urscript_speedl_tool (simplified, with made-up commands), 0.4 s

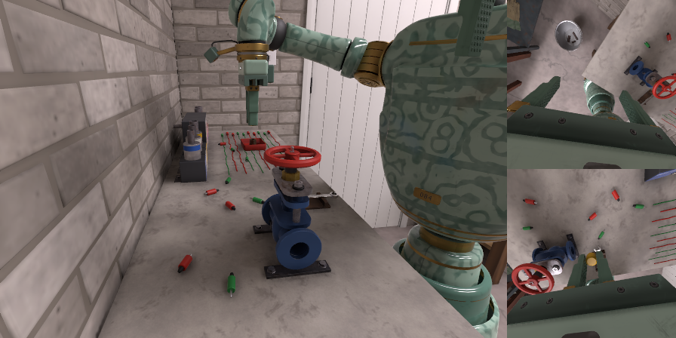R -4 102 596, 0 100 0, -15 0 99, 19. L 198 -22 174, 0 100 0, -48 0 87, 110. Base. Camera 334, 0 35 94, 100 0 0

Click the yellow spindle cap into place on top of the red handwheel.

right: speedl(in_tool([-0.061, -0.209, -0.054, 0.00, 0.00, 0.00]), a=5)
right: rq_move(234)
left: speedl(in_tool([0.000, 0.000, 0.000, 0.00, 0.00, 0.00]), a=5)
left: rq_move(0)
set_base([0.000, 0.000, 0.000])
